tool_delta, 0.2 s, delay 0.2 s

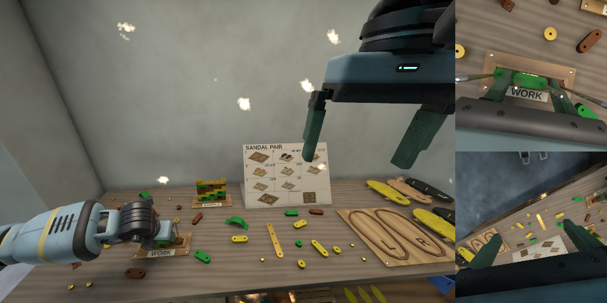R 178 96 191, 0 100 0, -99 0 16, 110. L -230 501 349, -3 91 41, 100 0 7, 66. Base. Camera 548, 0 43 90, 100 0 0

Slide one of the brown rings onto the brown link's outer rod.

R500500500 L511499475 B500500500
